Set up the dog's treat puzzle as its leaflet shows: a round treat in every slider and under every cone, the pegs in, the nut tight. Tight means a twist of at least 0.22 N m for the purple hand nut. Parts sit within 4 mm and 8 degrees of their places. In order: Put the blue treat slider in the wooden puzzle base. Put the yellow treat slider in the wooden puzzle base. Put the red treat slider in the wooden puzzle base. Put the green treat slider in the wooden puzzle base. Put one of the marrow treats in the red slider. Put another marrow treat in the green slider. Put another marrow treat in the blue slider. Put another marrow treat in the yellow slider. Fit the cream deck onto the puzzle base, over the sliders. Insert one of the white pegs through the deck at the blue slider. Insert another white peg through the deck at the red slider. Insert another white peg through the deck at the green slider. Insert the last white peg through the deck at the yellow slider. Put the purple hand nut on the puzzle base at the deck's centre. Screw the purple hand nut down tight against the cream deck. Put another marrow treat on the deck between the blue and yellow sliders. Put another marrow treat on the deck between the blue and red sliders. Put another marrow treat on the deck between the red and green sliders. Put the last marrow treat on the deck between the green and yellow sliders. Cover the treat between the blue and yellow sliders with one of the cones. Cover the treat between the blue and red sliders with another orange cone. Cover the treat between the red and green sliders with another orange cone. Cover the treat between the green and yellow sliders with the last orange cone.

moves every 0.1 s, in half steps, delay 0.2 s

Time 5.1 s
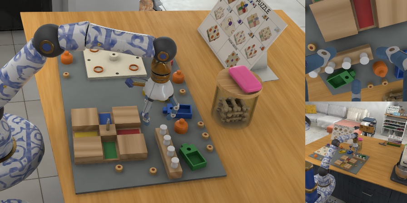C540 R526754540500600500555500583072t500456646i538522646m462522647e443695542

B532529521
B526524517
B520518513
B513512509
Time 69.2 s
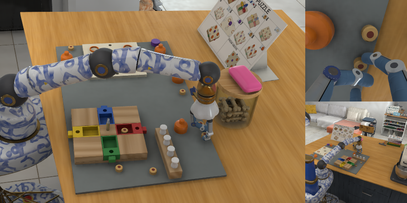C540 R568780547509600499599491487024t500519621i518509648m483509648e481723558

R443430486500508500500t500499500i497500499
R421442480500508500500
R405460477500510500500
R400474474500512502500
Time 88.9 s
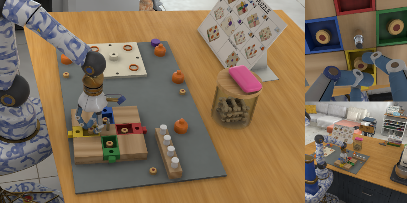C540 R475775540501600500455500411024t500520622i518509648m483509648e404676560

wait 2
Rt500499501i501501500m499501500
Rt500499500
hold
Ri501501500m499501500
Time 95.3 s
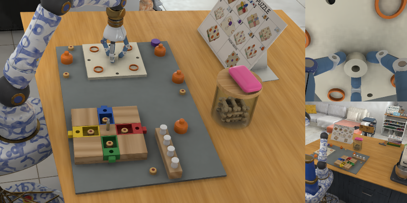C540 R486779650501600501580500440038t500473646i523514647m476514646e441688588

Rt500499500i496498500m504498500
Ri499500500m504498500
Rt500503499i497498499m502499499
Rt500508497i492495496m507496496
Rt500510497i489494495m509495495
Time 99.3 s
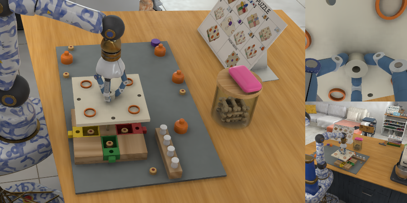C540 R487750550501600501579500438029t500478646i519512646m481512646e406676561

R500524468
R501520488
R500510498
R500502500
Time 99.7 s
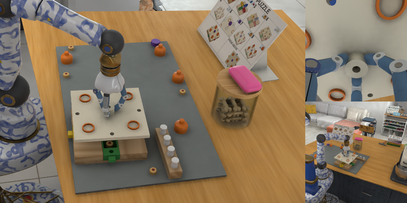C540 R487754540501600501578500438029t500478646i519512646m481512646e410676560

hold
hold
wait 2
R500498502498500500500
R500498504496500502500
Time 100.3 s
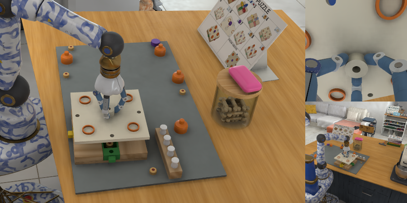C540 R487756539501600500578500438029t500478646i519512646m481512646e410676560

R500500504
R500506500498500500500
R498508500
R498508500
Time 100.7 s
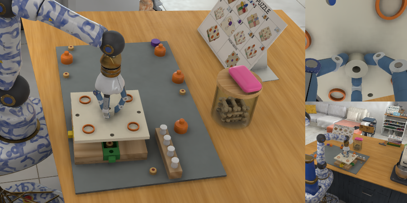C540 R487756540500600498578499438029t500478646i519512646m481512646e410676560

R500508500
R500510500
R500510500
R500508500
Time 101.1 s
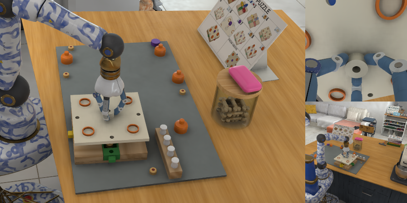C540 R487758540500600498578498438029t500478646i519512646m481512646e410676560

R500508500
R500510500t499509496i486494493m514493493
R500510500
R500508500
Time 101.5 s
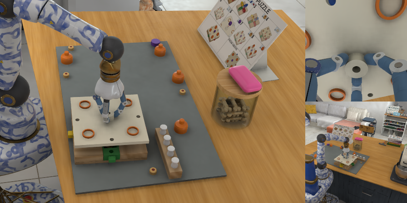C540 R487761540500600498578499438029t500478646i519512646m481512646e411677560

R500506500
R500508500
R500508500
R500508500
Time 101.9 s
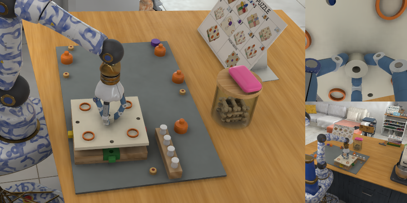C540 R487763540500600498578498438029t500478646i519512646m481513646e412677560

R500508500
R498510500
R498510500
R500510500
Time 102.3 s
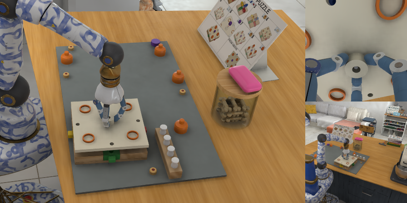C540 R488766540500600498578498438029t500478646i519512646m481513646e412677560

R500508500
R500508500
R500508500
R500510500
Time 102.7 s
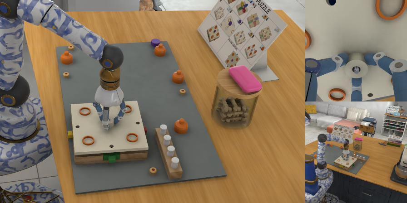C540 R487768540500600498578498438029t500478646i519512646m481513646e413677560

R500508500
hold
hold
Rt499509497i487495495m514494494
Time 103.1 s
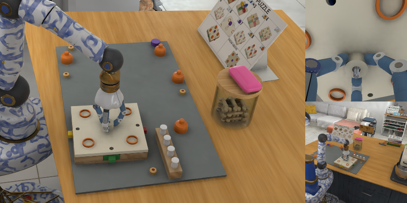C540 R488771540500600498578499438029t500478646i519512646m481513646e414677560

R500500500t500504499i493498498m507497498
R500502500t500499500i500499500m500499500
R500502500500502502500i501500500m499500500
Rt500498500i501501500m499501500
Rt500498500i501501500m498501500
Rt500497500i503502500m497502500
Rt500494500i507504500m494503500
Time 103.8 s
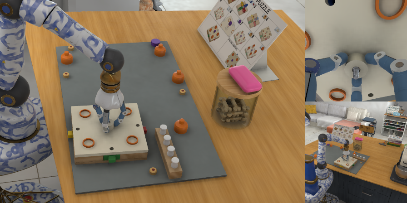C540 R488771540500600498578499437034t500475646i520513647m479514647e415677560

R500496500t500494500i509504500m495502500
R500484500i509504500
R502468498i504501500m498500500
R508446497i500499500
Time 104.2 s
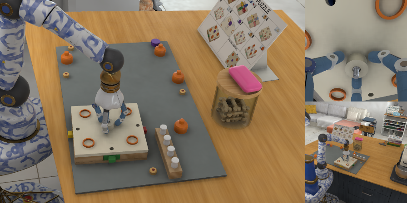C540 R487770540500600498578499437047t500469646i527516647m474516647e415677560

R522436496500502500500i498499500
R553454488500504500500i498499500
R586480480500506500500
R602496478500510500500
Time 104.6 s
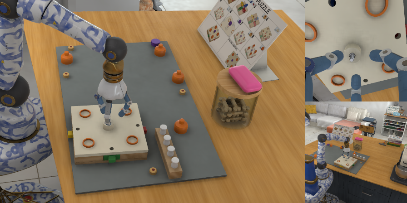C540 R491759539500600498577499436049t500468646i529516646m472516647e413677560

R604500478500512498500
R604502478500512498500e596536481
R604504478502510498500e594542479
R598506477502510498500
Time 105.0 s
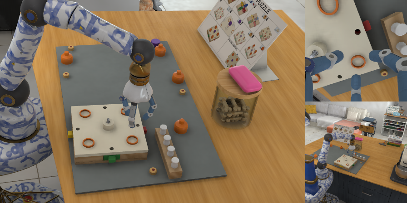C540 R512758534499600498572499431048t500468646i528516646m472516647e432681558

R590512481500508498500
R569526485500506498500
R547536488500506498500
R525532494
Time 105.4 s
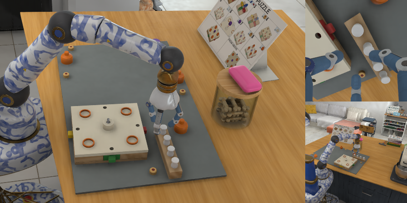C540 R531759530499600499568500427048t500468646i528516646m472516647e452691554

R510524499
hold
R500504500
hold
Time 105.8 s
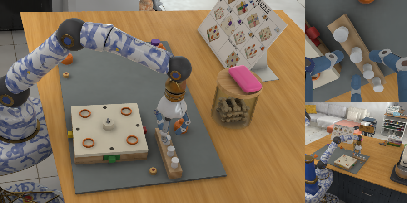C540 R536765529500600499566500425048t500468646i528516646m472516647e459696553

hold
R500510500500500498500t500502500i498499500m503498500
R500522500t500504500i496498500m505497500
R500530500498502498500t500504500i496498500
R500532500t500504500i496498500m505497500
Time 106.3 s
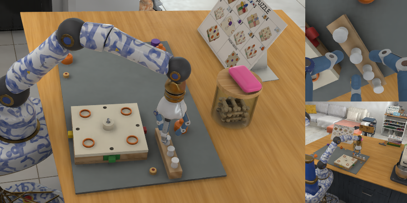C540 R536766529500600499566499425047t500469646i528516646m473516647e458695553

R500524500t500504500i496498500m505497500
R500516500t500504500i496498500m505497500
R500508500t500504500i496498500m505497499
Rt500504500i496497500m505497499
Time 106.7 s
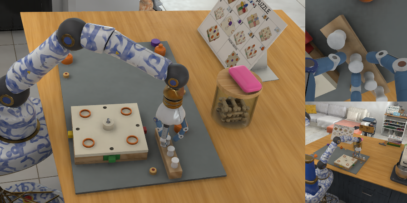C540 R536773529501600498566498425036t500474646i523513646m479512647e459696553

Rt500504500i496497500m505497500
Rt500504500i496497500
Rt500504500i496498500m504498500
Rt500504500i496498500m505497500
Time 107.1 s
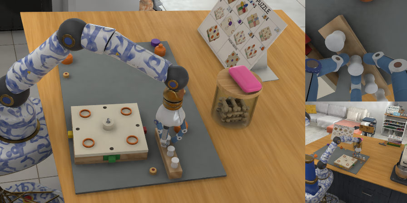C540 R536774529501600498566498425024t500479646i518510647m485509646e459696553

Rt500504500i496498500
Rt500501500i499500500m501499500
Rt500505498i493496497m507496496
Rt500510495i487493492m513492491
Rt500513493i483490490m517490489
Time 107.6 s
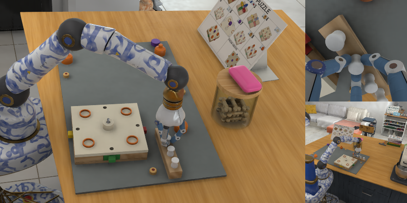C540 R536773529501600498566498425017t500483647i515509647m488507648e459696553

Rt500511494i487492492m514492491
R500492500t500508496i490494494m511494494
R500482500
R500468500
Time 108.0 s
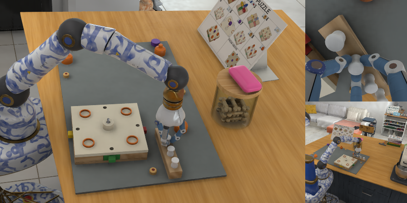C540 R536774529501600498566498425014t500484646i513508646m489507646e459696553

R498454500
R485444509
R462436525
R435446541
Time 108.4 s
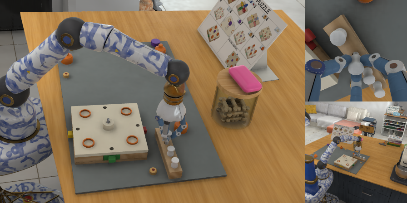C540 R536767529501600498566498425014t500483646i514508646m489507646e458695553

R416470554t500509496i489494494m511493493
R407490561t500510495i487493493m513492492
R403498565t500512495i485492492m514491491
R401500565t500512494i485491491m515490490
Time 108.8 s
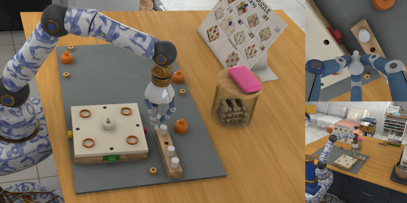C540 R524757537502600498566497425014t500483646i514508646m489507646e444686558

R403500563
R403500561500500502500
R407500561
R416504556
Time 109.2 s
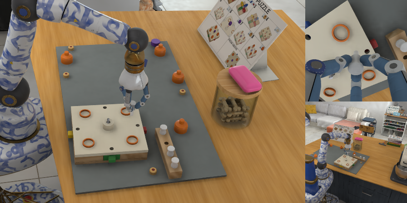C540 R503757550502600498566497425014t500484646i514508646m489506646e423678561

R433514543
R456522529
R479524514
R492518505t500510495i488493493m512492492
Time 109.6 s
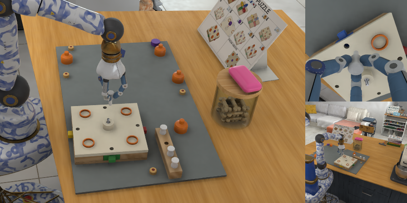C540 R486758562503600498565497424014t500484646i514508646m489506646e406676561

Rt500508496i490494495m510493494
R500502500
hold
Rt500509496
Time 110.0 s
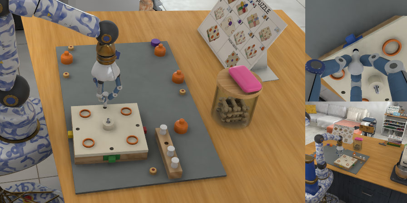C540 R483762564502600499566498425014t500483646i514508646m489506646e404676561

R500500500
R502502500500498502500
R502506500500498504500
R502508500
R500510500
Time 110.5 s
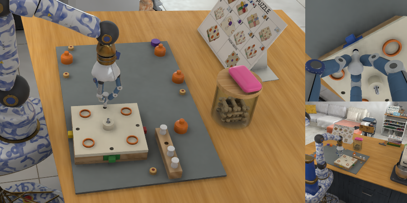C540 R483762564501600499566498425014t500483646i514507646m489506646e405676561

R498510500
R500512498
R500512498
R500512500
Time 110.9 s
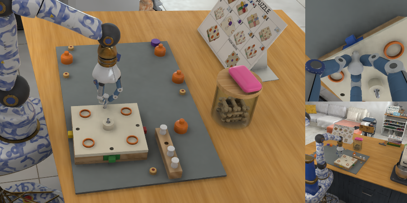C540 R483764564500600499566499425014t500483646i514507646m489506646e406676561

R500510500
R500510500
R500510500
R500512500
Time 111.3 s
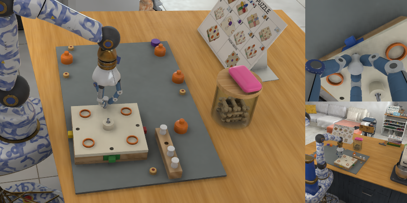C540 R483767564500600499566499425014t500483646i514507646m489506646e407676561

R500512500
R500510500
hold
hold
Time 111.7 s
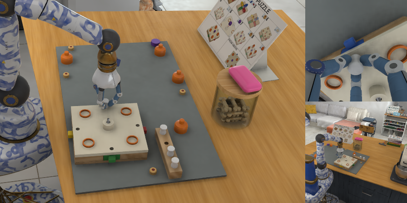C540 R483770564500600499566499425014t500483646i514507646m489506646e408676561

Ri491494495m509493495
R500500500t500504498i495497498m504497498
R500502500t500499500i500500501m501500500
Ri501501500m499500500
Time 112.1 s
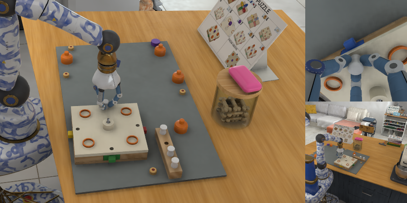C540 R483770564500600499566499425015t500483646i514507646m489506646e408677562

Rt500499500i501501500m499501500
Rt500498500i502501499m498501499
R500498500t500497500i503502500m497502500
R500484500t500491500i508505500m489506500
R502468498t500491500i509505500m489507500
R519456491t500494500i507504500
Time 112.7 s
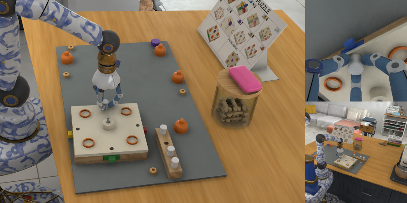C540 R483770564500600499566499425021t500480646i516509646m486508646e408677562

R539452483
R566468471500498500500
R587488463
R598500457500498500500
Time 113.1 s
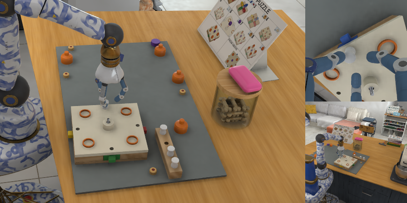C540 R487762562500600499566499425041t500471646i525514646m476514646e409677561

R600502455500498498500
R598500457
R596500457500498498500
R593502459
